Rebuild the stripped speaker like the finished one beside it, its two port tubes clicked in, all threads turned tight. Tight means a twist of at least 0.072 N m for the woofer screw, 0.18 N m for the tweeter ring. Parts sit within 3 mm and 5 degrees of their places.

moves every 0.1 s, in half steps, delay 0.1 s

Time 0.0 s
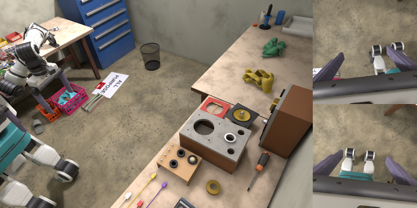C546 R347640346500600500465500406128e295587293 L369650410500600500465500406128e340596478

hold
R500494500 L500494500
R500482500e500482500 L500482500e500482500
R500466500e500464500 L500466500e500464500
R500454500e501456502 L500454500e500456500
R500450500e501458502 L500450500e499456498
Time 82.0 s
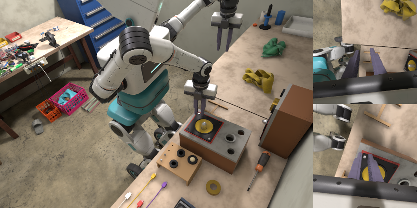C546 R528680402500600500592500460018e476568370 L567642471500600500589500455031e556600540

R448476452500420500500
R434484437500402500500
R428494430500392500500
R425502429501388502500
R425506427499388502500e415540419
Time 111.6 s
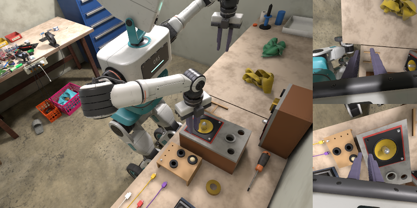C546 R514671370501600500583499555018e451583334 L567642471500600500589500455031e556600540

R396526451501392502500e390558459
R401542454501392502500e392570466
R410556457499392502500e402588472
R432568468499402502500e429584481
R455572479499416502500e458566490
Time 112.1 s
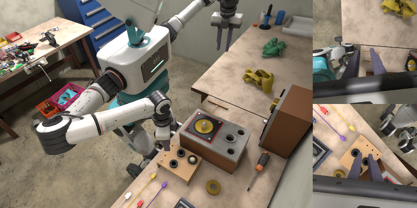C546 R487680357501600500494500600018e420601323 L566642471500600500589500455031e556600540

R477558490499440502500e484546494
R493536496500464500500
R499516498500484500500
hold
hold
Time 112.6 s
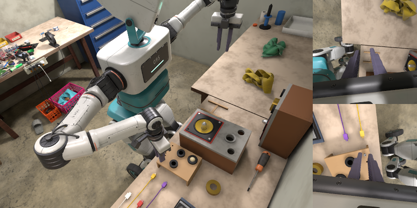C546 R480693354500600500447500585018e414613321 L566642471500600500589500455031e556600540

R500510500500500500500
R501520502
R501524502
R500520500
R498512501
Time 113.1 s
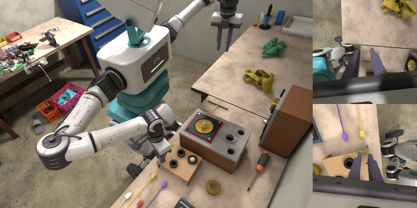C546 R480697354500600500447500585018e415613321 L566642471500600500589500455031e556600540

hold
R500500500
R502500499500500500482
hold
R500500500
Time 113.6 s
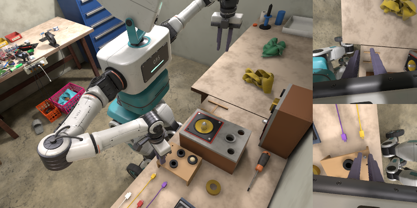C546 R480698354500600500447500585018e415614321 L566642471500600500589500455031e556600540

hold
hold
hold
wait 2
R500484500500494500500
R500466500500484500500
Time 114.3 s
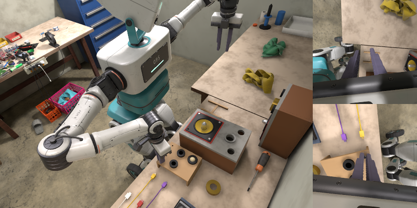C546 R480698354500600500447500585008e415614321 L566642471500600500589500455031e556600540

R503450503500450500500
R508440506500414500500
R516436512501394502500e519468501
R524438519501388502500e533460502
R534444526500388500500e546462502
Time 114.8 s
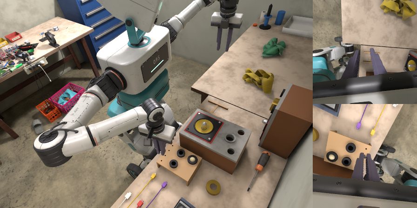C546 R483683356500600500405500531008e415609321 L566642471500600500589500455031e556600540

R540454533500388500500e556464502
R546466540500388500500e567466505
R550476543500388500500e572474506
R555482543502388499500e577484509
R555490545502388499500e577488511
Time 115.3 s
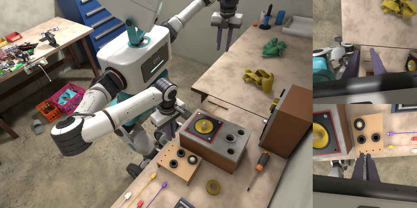C546 R495672366500600499428499430008e432600322 L566642471500600500589500455031e556600540

R556496547502386499500e578494515
R555502545499388498500e577502517
R552510542499392498500e571510517
R545518538502400499500e562514517
R529524525502426499500
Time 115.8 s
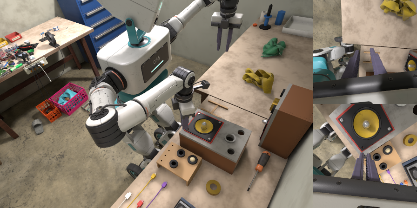C546 R510673379499600500526500403008e454599327 L566642471500600500589500455031e556600540

R513524511499456498500
R503514503499480498500
R500504500
hold
hold
hold
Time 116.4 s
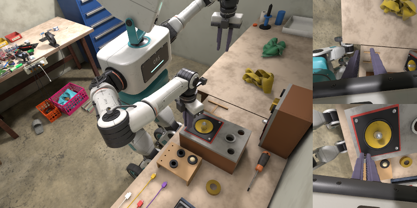C546 R513677381500600500553500415008e460602328 L566642471500600500589500455031e556600540

R499502498
R499506498
R500508500
R500508500
R500506500
R500506500
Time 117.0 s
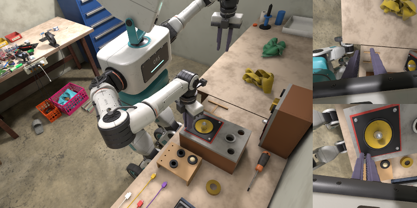C546 R513678381500600500553500415008e461603328 L566642471500600500589500455031e556600540

R500506500
R500506500
R500508500
R500512500
R500512500
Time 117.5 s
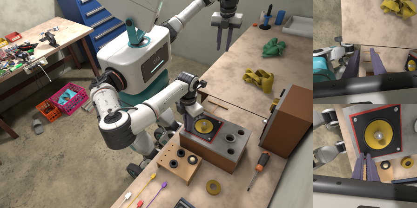C546 R513680381500600500553500415008e461604327 L566642471500600500589500455031e556600540

R500510500
R500500500500500500500
R500500500500500500500
hold
hold
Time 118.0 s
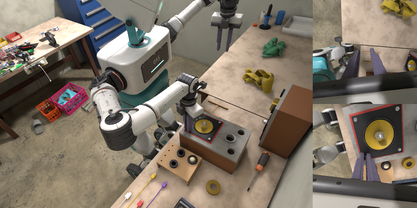C546 R513681381500600500553500415008e461605327 L566642471500600500589500455031e556600540

hold
hold
R500500500500550500500
R500500500500600500500
R500500500500614500500e500482506
R500500500500616500500
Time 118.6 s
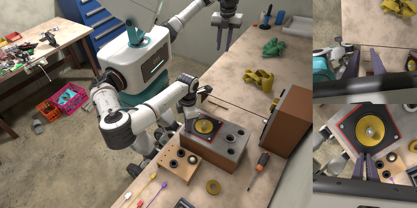C546 R513681381500600500507500400008e461604327 L566642471500600500589500455031e556600540

R502500499500616500500
R502500499498616501500e502480508
R502500499498616501500
R502500499500616500500e498478509
R502500499499616498500
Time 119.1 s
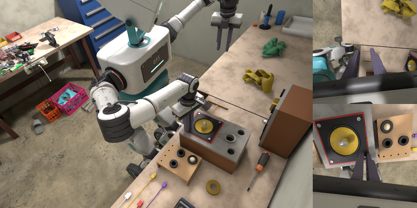C546 R513681381499600500414499450008e461599329 L566642471500600500589500455031e556600540

R502500501499616498500
R502500501500616500500e498478509
R502500501500616500500
R502500501499616498500
R502500499499618498500e497474511
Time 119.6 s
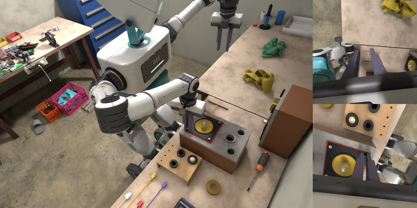C546 R513681381499600500417499556008e461593332 L566642471500600500589500455031e556600540

R502500501499618498500
R502500501499616498500
R502500501500616500500e498470517
R502500501500616500500
R502500501499616498500
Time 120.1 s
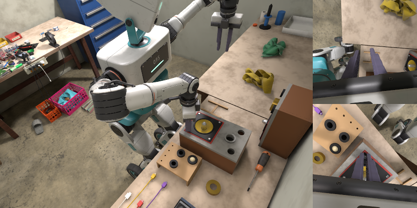C546 R513681381499600500515500599008e460586336 L566642471500600500589500455031e556600540

R502500501499616498500e498468523
R502498501500616500500
R502498501500616500500
R502498501500616500500e501462535
R502498501500616500510
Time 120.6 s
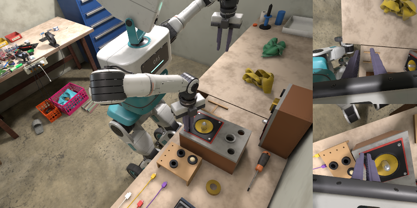C546 R513681381500600500595500530008e460577342 L566642471500600500589500455031e556600540

R502498501498616501507
R502498501498600501500
R502498501500518500500
R498500501500428500500e496534460
R498502499500390500500e497552443
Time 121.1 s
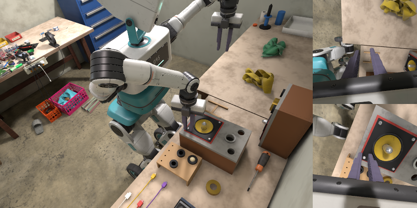C546 R513681381500600500596500472015e461570350 L567642471500600500589500455031e556600540

R499502498500384500500
R500500500500384500500
R500500500500384500500
R500500500500384500500
R500500500500384500500e499528482
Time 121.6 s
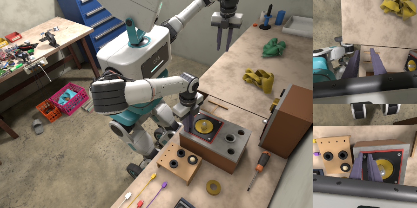C546 R513681381500600500568500574015e460582338 L566642471500600500589500455031e556600540

R500500500500384500500
R500500500500384500500
R498502501500384500500e500524485
R498502501500384500500
R500500500500384500500
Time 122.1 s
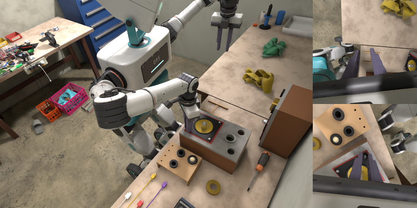C546 R513681381500600500463500593015e460590333 L566642471500600500589500455031e556600540

R500500500501384502500e501520489
R500500500501384502500
R500500500500384500500
R500500500502384499500e500518492
R500500500500382500500
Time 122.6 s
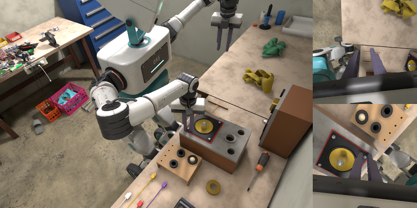C546 R513681381500600500400500508015e461597330 L566642471500600500589500455031e556600540

R500500500500384500500
R500502500500384500500e500518494
R500502500500384500500
R500500500500384500500
R500500500500384500500e503516497
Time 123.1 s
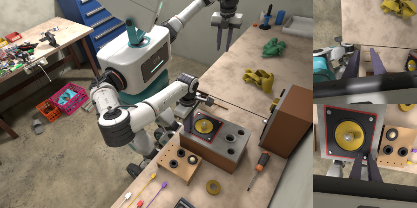C546 R513681381500600500450500414015e461602328 L566642471500600500589500455031e556600540

R500500500500384500500
R500500500500382500500e501510498
R500500500500392500485
R500500500498434501500
R500500500500478500500
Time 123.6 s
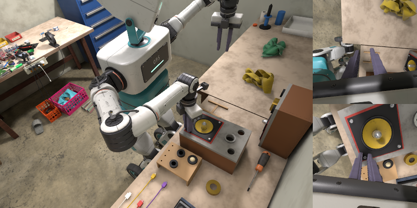C546 R513681381500600500549500413015e461606327 L566642471500600500589500455031e556600540

R500500500500496500500
hold
hold
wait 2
R500500500500550500500
R500500500500600500500e499486504
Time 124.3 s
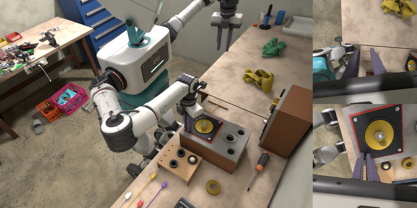C546 R513681381500600500553500415008e461606327 L566642471500600500589500455031e556600540

R500500500500616500500
R500500500500616500500
R500500500500616500500e500480506
R500500500500616500500
R501500502500616500500
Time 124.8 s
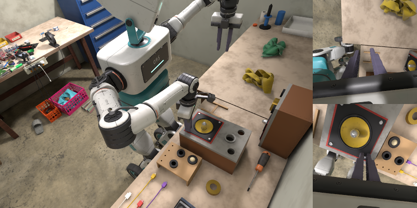C546 R513681381500600500453500412008e461602328 L566642471500600500589500455031e556600540

R501500502500616500500e500480508
R501500502500616500500
R501500502500616500500
R501500502500616500500e501478510
R501498502500616500500
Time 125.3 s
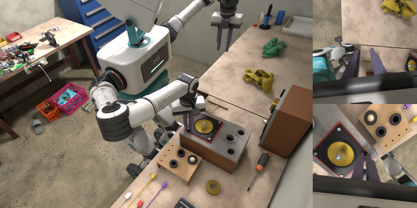C546 R513681381500600500400500504008e461597330 L566642471500600500589500455031e556600540

R502498501500616500500
R502498501500616500500e499476513
R502498501499616498500
R502498501499616498500
R502498501499616498500e500472515
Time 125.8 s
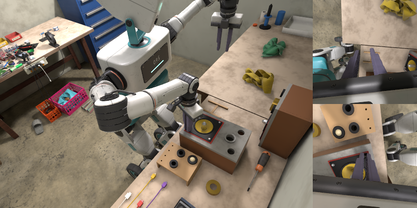C546 R513681381499600500460500591008e460591333 L566642471500600500589500455031e556601540

R502498501500618500500
R502498501500616500500
R502498501499616498500e497468521
R502498499499616498500
R502498499500616500500
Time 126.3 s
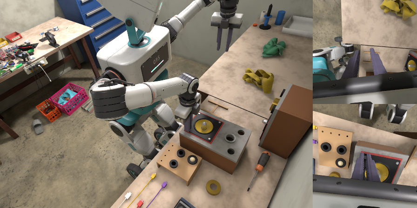C546 R513681381500600500565500576008e460584337 L566642471500600500589500455031e556600540

R502498499500616500500e502464531
R502498499498616501510
R502498499498616501507
R502498499500600500500
R500498500500518500500
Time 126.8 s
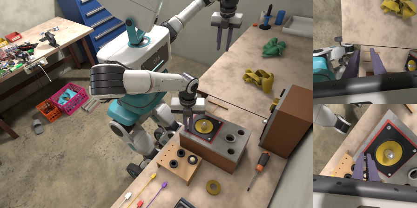C546 R513681381500600500597500475016e460574345 L566642471500600500589500455031e556600540

R498500501500430500500
R498502501500390500500
R499502498500382500500
R500500500500384500500
R500500500500384500500e501526481
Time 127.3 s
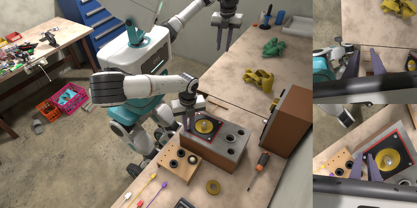C546 R513681381500600500596500527015e460579340 L566642471500600500589500455031e556600540

R500500500500384500500
R500500500500384500500
R500500500500384500500
R500500500500384500500e500524485
R500500500500384500500
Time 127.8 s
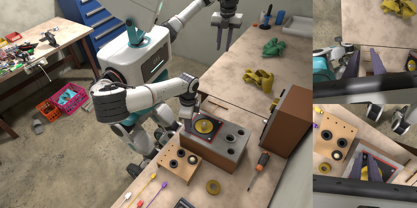C546 R513681381500600500518500598015e460588334 L566642471500600500589500455031e556600540

R500500500500384500500
R500500500500384500500e501522487
R500500500500384500500
R500500500500384500500e499520490
R500502500501384502500
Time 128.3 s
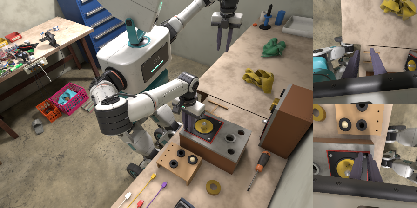C546 R513681381500600500420500559015e461594331 L566642471500600500589500455031e556600540

R500500500500384500500e500518494
R500500500500384500500
R498500501500384500500
R500500500501384502500e500516492
R500502500501382502500
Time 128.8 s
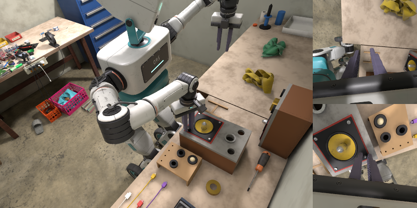C546 R513681381500600500411500454015e461600329 L566642471500600500589500455031e556601540

R500500500500382500500
R500500500500384500500e501512496
R500500500500384500500
R502500499500384500500
R500500500500392500485e501512498
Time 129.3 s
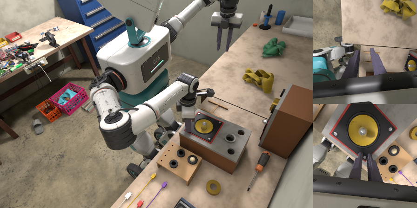C546 R513681381500600500503500400015e461605327 L566642471500600500589500455031e556600540

R500500500500434500500
R500500500500478500500
hold
hold
hold
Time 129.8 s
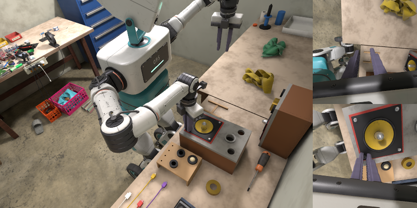C546 R513681381500600500553500415008e461606327 L566642471500600500589500455031e556600540

hold
hold
R500500500500550500500
R500500500500600500500e499486504
R500500500500614500500
R500500500500614500500
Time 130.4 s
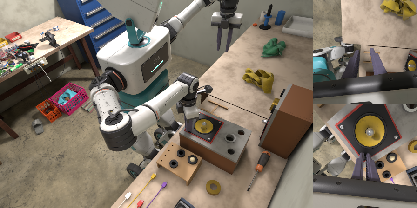C546 R513681381500600500507500400008e461605327 L566642471500600500589500455031e556600540

R500500500500616500500e500480506
R500500500500616500500
R501500502500616500500
R501500502500616500500e503482510
R501500502500616500500
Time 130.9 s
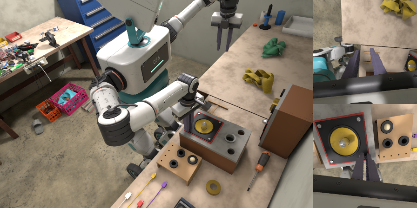C546 R513681381500600500413500450008e461601328 L566642471500600500589500455031e556600540

R501500502500616500500
R501500502500616500500e500478508
R501500502500616500500
R502500501500616500500e498478509
R502500501500618500500
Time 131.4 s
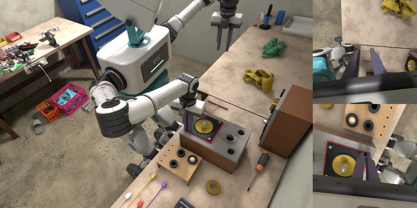C546 R513681381499600500417500556008e461595331 L566642471500600500589500455031e556600540

R502500501499618498500e497476511
R502500501499616498500
R502500501499616498500e500474515
R502500501499616498500
R502500501500616500500e499470519
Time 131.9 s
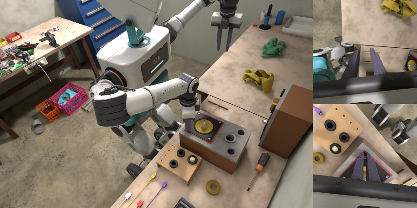C546 R513681381500600500515500599008e460589334 L566642471500600500589500455031e556600540

R502500501500616500500
R502500499500616500500
R502500499499616498500
R502500499498616501500e503464528
R502498499498616501510
